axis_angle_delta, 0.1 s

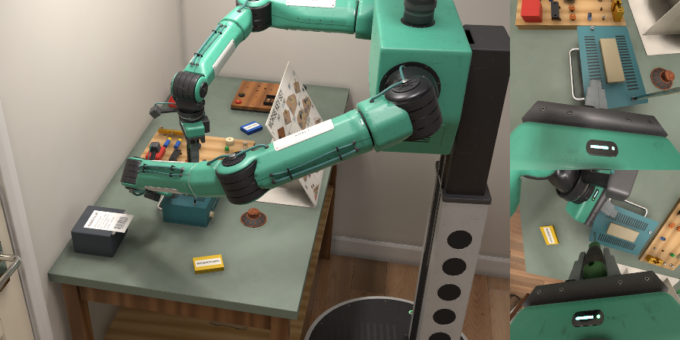R 602 59 224, 0 0 -100, 37 -93 0, 33. L 676 23 81, -26 -66 -70, -93 37 0, 0. Base. Camera 278 1639 1245, 8 -83 -55, -100 -10 0

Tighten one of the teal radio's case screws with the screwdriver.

right position: 0.0 0.1 -0.6; rotation: 0.00 0.00 -1.00 18.1; gripper: 2.3
left position: -0.1 0.0 -1.0; rotation: 0.98 -0.15 0.15 0.8; gripper: 0.0
base: 0.0 0.0 0.0
